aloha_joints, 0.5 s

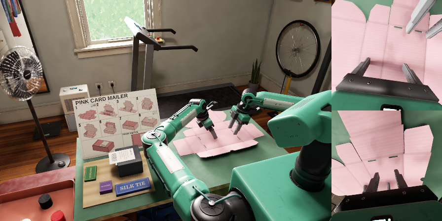R joints 88 42 -88 93 -85 77 -40, 642 -172 53, 6 26 -96, -100 0 -6, 45. L joints 83 10 -86 64 99 -68 -40, 705 -74 18, 0 -44 -90, -100 -1 0, 96. Torso joints 579. Base. Camera -248 456 844, 81 -23 -54, -28 -96 -2
[1.453, 0.182, -1.508, 1.114, 1.734, -1.189, -0.692, 0.87, 1.539, 0.732, -1.536, 1.630, -1.476, 1.345, -0.690, 0.40, 0.579, 0.000, 0.000, 0.000]

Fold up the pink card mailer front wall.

[1.441, 0.174, -1.518, 1.107, 1.729, -1.187, -0.700, 0.87, 1.652, 0.619, -1.634, 1.822, -1.564, 1.506, -0.393, 0.68, 0.575, 0.000, 0.000, 0.000]
